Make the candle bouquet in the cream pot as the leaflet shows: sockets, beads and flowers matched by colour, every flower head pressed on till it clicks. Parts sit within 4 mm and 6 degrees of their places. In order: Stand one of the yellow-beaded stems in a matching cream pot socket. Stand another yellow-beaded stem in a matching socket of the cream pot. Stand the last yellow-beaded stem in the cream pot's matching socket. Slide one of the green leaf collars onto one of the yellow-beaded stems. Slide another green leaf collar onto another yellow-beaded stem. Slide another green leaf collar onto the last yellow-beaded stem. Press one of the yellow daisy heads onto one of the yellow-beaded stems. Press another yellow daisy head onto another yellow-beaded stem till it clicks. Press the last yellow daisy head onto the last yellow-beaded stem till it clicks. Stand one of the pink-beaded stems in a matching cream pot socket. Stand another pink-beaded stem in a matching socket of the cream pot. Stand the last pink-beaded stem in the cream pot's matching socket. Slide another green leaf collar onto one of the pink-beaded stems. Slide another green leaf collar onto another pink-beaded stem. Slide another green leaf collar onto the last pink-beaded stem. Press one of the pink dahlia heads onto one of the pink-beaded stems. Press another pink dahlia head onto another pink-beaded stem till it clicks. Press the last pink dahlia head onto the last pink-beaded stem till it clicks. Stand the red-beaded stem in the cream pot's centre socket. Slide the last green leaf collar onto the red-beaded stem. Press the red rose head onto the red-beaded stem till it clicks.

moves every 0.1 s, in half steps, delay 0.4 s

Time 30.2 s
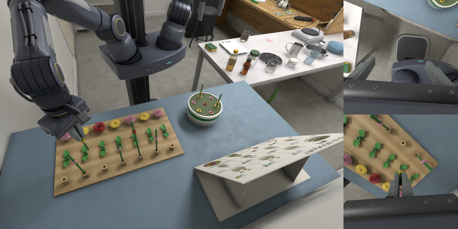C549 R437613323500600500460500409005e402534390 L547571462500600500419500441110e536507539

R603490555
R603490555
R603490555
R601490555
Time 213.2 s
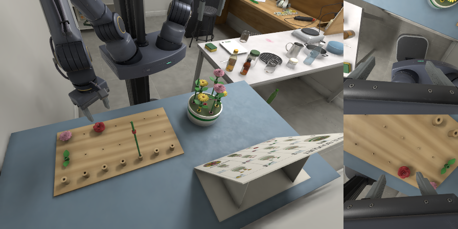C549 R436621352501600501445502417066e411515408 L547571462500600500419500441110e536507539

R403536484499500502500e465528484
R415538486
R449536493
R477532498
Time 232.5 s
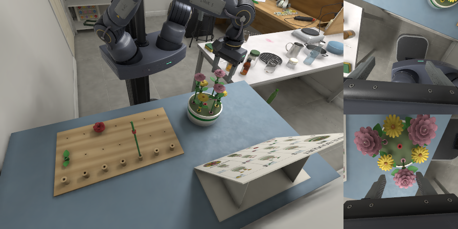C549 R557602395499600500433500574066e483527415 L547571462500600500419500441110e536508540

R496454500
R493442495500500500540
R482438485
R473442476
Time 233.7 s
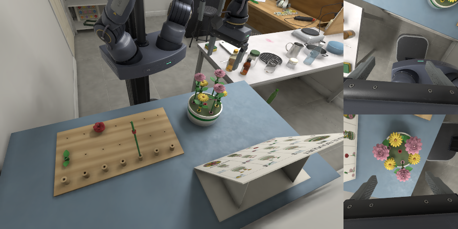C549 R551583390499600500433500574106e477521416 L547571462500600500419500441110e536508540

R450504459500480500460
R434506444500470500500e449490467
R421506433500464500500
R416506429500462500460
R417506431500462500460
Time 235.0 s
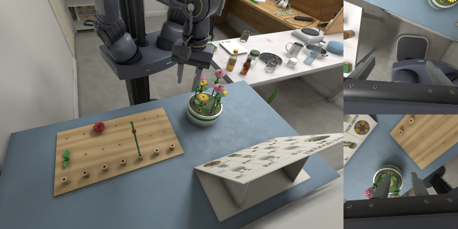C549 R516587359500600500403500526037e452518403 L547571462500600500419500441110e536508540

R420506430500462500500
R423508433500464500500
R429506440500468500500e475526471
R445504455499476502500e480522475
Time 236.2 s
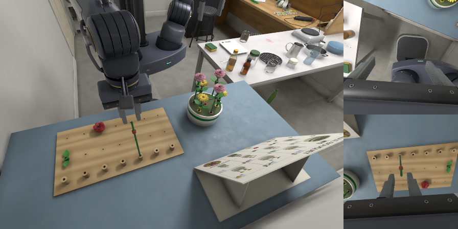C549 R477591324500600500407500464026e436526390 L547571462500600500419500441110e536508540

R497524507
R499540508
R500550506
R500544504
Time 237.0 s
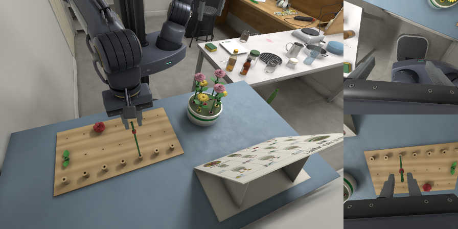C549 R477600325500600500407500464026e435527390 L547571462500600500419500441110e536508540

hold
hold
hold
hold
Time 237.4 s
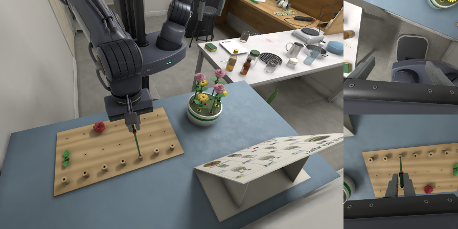C549 R477603325500600500407500464006e435528389 L547571462500600500419500441110e536508540

R499484502
R499468502
R500448504
R504438506
R521428519
R542422536
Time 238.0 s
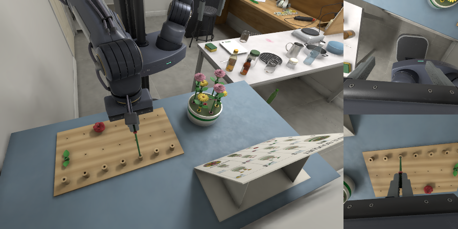C549 R477602325500600500407500464005e435527389 L547571462500600500419500441110e536508540

R561432552
R574446563
R580454566
R578456565
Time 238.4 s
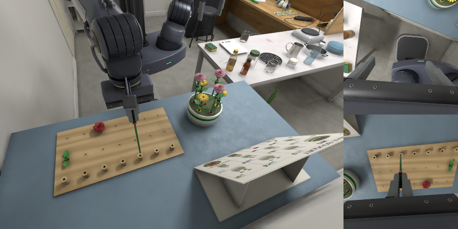C549 R479590326500600500407500464005e436525392 L547571462500600500419500441110e536508540

R580454566
R578454565
R579454567
R579454567
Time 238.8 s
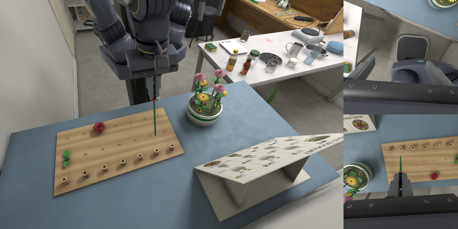C549 R494578338500600500407500464005e442520397 L547571462500600500419500441110e536508540

R580454566
R580456566
R578460569
R576464575
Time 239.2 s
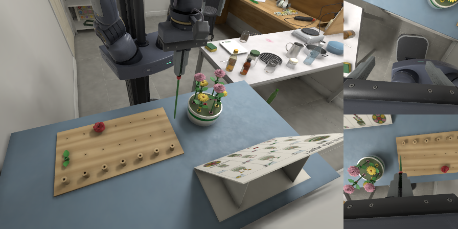C549 R511568352500600500407500464005e450519401 L547571462500600500419500441110e536508540

R572478580
R569492583
R552520570e528506517
R536540551e507502505
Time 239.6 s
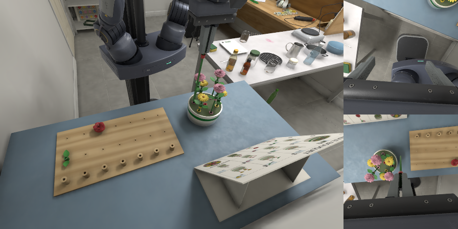C549 R528559367500600500407500464005e464520406 L547571462500600500419500441110e536508540

R519544529
R508536514
R499520504
hold
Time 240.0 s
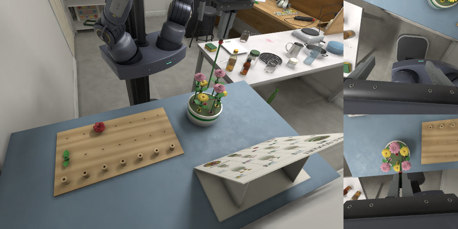C549 R543558383500600500407500464005e474522412 L547571462500600500419500441110e536508540

hold
hold
R498512499
R498530499
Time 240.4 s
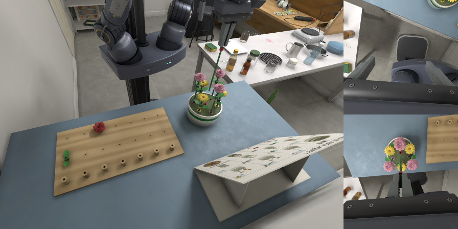C549 R546566387500600500407500464005e473522411 L547571462500600500419500441110e536508540

R498550499
R498560499
R498564499502500501500
R498558499
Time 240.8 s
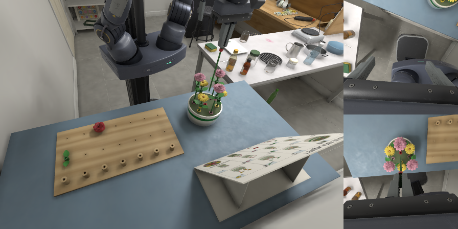C549 R546566387500600500407500464005e473522411 L547571462500600500419500441110e536508540

R498544499
R497534501
R497532501
R497538501
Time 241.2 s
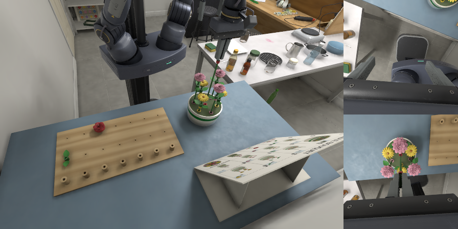C549 R546579386500600501407500464005e471522409 L547571462500600500419500441110e536508540

R498536499
R497532501
R497518501
R497504501
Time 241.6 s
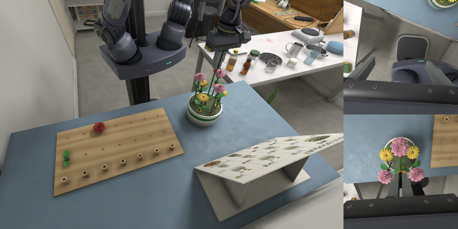C549 R546588386499600501407500464005e471523408 L547571462500600500419500441110e536508540

hold
hold
R497500501500500500521
hold
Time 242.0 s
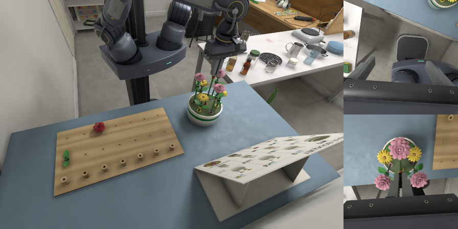C549 R546594386500600501407500464005e472524407 L547571462500600500419500441110e536508540

hold
hold
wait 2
R497490501
R497476501
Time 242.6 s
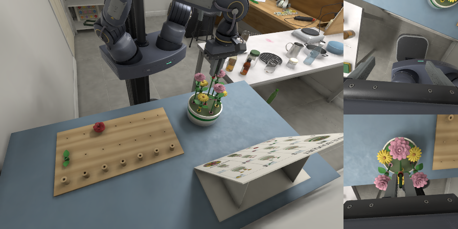C549 R546594386499600501407500464020e472524407 L547571462500600500419500441110e536508540

R497460501
R497448501
R496434500
R491420496
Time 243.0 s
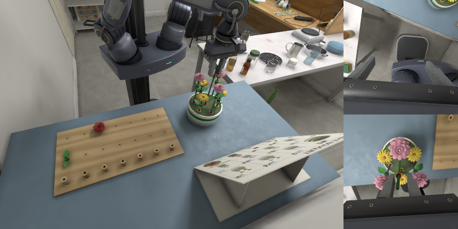C549 R546594386499600501407500464026e472524407 L547571462500600500419500441110e536508540

R474424490
R452444481
R428478470500500500509
R412512461e423476483
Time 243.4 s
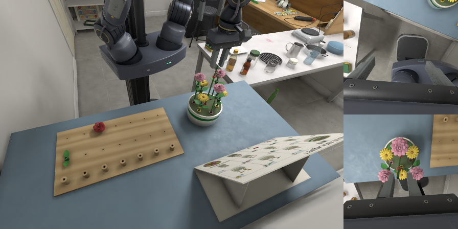C549 R546583386500600501407500464026e471522408 L547571462500600500419500441110e536508540

R407536457e419480481
R405546456e423484489
R408548462e431488495
R406548461
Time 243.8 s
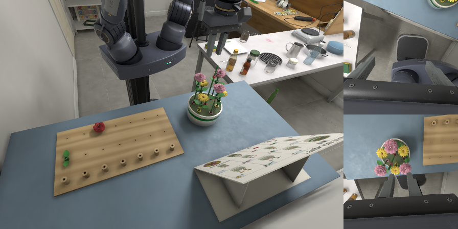C549 R537572382500600501407500464026e464518409 L547571462500600500419500441110e536508540

R408548460
R405548458498500499500
R406548459
R406548459
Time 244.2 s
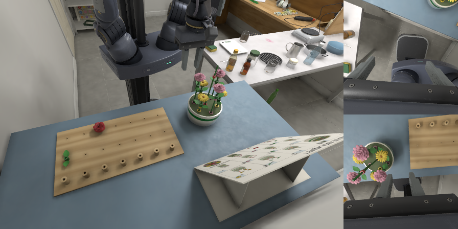C549 R517581373500600501407500464035e447514406 L547571462500600500419500441110e536508540

R406550459
R408548460
R406548459
R406548459
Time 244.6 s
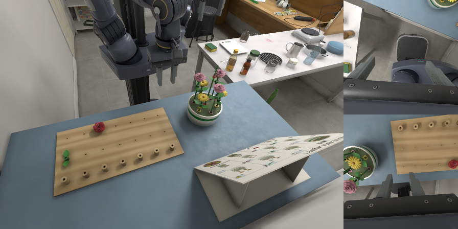C549 R498592364500600500407500464035e435513406 L547571462500600500419500441110e536508540

R408548460
R406548459
R408548462
R408548462
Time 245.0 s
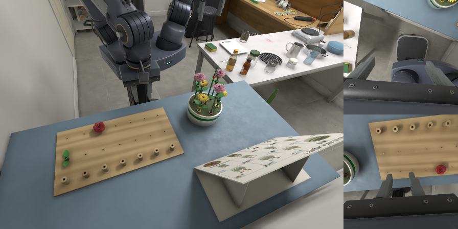C549 R478603354500600501407500464035e428513406 L547571462500600500419500441110e536508540

R410546461
R408548460
R408548460
R406548459
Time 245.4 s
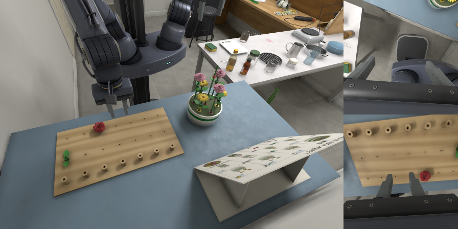C549 R458613345500600501407500464035e422516403 L547571462500600500419500441110e536508540

R408548460e467540468
R408548460
R412546461
R414544462
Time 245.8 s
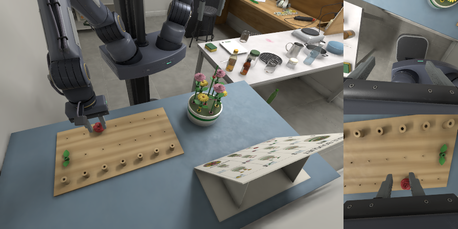C549 R439624336500600501407500464035e418521397 L547571462500600500419500441110e536508540

R428536470
R450526480
R474512490
R490502498
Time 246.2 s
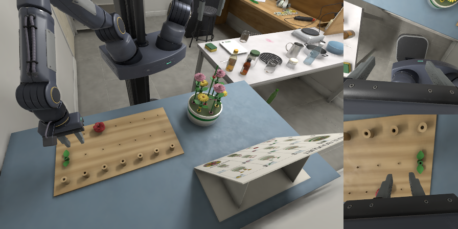C549 R419635327500600501407501464035e411531390 L547571462500600500419500441110e536508540

R499498502
hold
hold
hold
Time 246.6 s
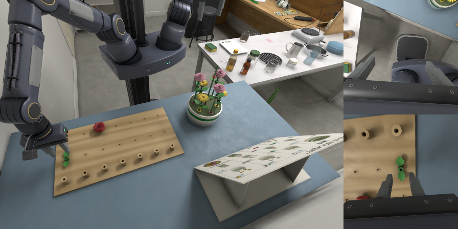C549 R408641321500600501407501464035e407538386 L547571462500600500419500441110e536508540

hold
R503498503
hold
hold
hold
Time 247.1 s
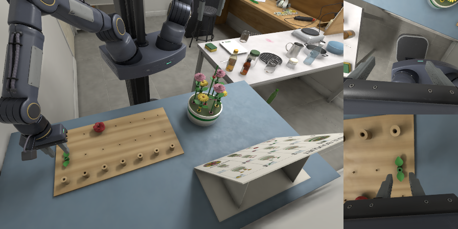C549 R408641321500600500407500464035e407538386 L547571462500600500419500441110e536508539

R501508503
R501522503
R501538503
R500544500
R501540503
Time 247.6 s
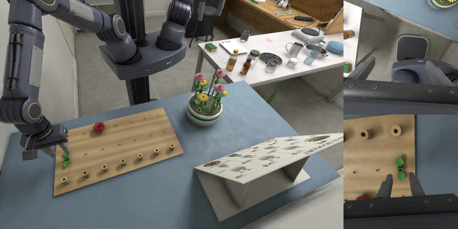C549 R408641322500600500407500464035e407538386 L547571462500600500419500441110e536508539

R499526502498500499465
R501514503
hold
hold
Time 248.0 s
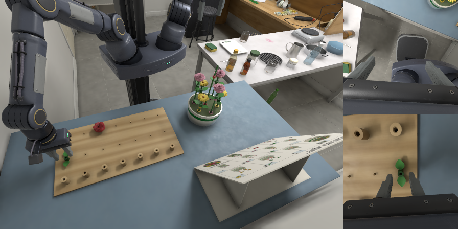C549 R408649322500600501407500464035e407542383 L547571462500600500419500441110e536508539

R499498502
hold
hold
hold
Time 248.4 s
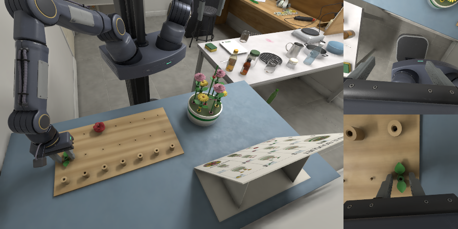C549 R408653321500600500407500464033e407544382 L547571462500600500419500441110e536508540

hold
R501484503
R503466503
R514442508
R530426516
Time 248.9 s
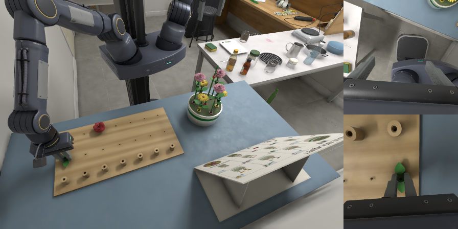C549 R408653321500600500407500464014e407544382 L547571462500600500419500441110e536508540

R556428526
R577442534
R589450541
R593452543
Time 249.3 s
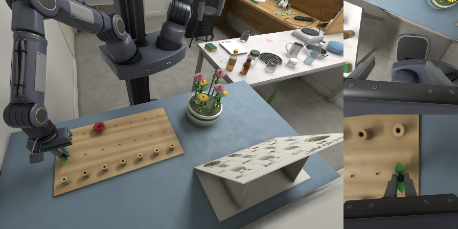C549 R410644322500600500407500464014e408540384 L547571462500600500419500441110e536508539

R591452542
R592454540
R594454541e521472523
R592454540
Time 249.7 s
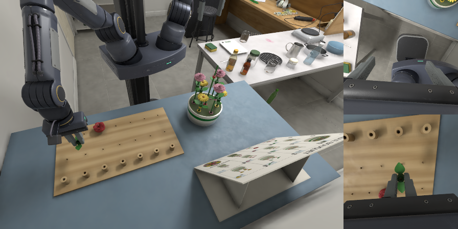C549 R427632329500600500407500464014e413528391 L547571462500600500419500441110e536508539

R589454541
R593454543
R591454542
R594454541
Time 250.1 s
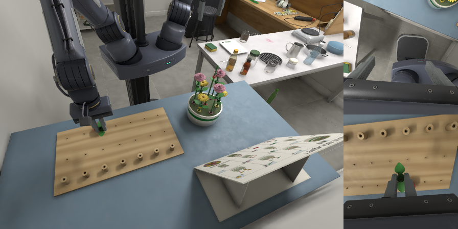C549 R446622338500600500407500464014e419521397 L547571462500600500419500441110e536508539

R594454541
R592454540
R590454539
R591454542
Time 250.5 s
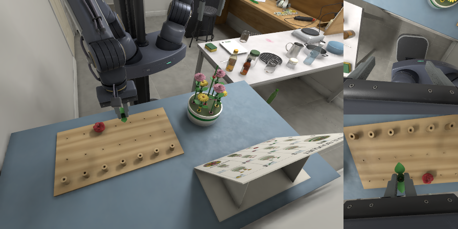C549 R466613346500600500407500464014e424516402 L547571462500600500419500441110e536507539

R590456539500502500500
R592456540
R589456541
R589454541
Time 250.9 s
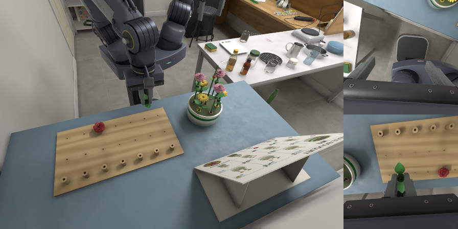C549 R486603355500600500407500464014e431514404 L547571462500600500419500441110e536507539

R592454540
R588456539
R590456539
R588456539e564520501
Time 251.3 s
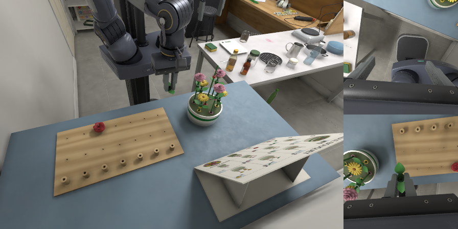C549 R506594364500600500406500465014e440514404 L547571462500600500419500441110e536507540

R587456541e568524503
R580460538
R558470527
R535480516
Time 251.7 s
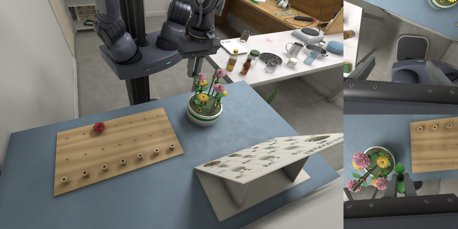C549 R525584372500600500406500465014e453516405 L547571462500600500419500441110e536507540

R512490507
hold
hold
hold
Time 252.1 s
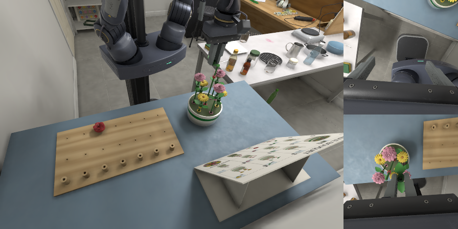C549 R541577379500600500406500465014e467521407 L547571462500600500419500441110e536508540

hold
hold
R496500499
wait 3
R506504513
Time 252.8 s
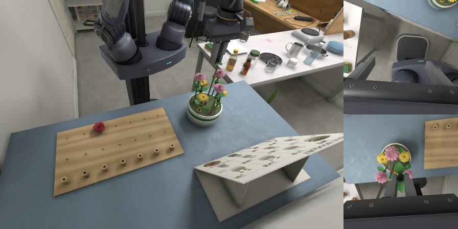C549 R542576379500600500406500465014e468521407 L547571462500600500419500441110e536508540

R515510527
R526516538
R527520541
R519524529
R506524513
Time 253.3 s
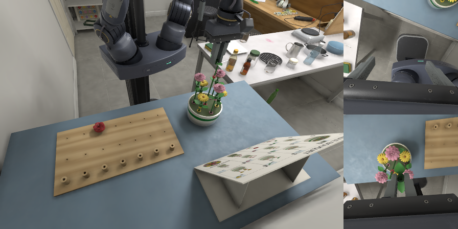C549 R542577380500600500406500465014e468522407 L547571462500600500419500441110e536508540

R499524504
R496528500
R494536498
R493542497
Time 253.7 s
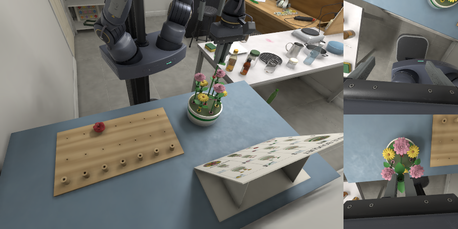C549 R548582387500600500406500465014e472522410 L547571462500600500419500441110e536508540

R491542496
R493534497
R494520498
hold
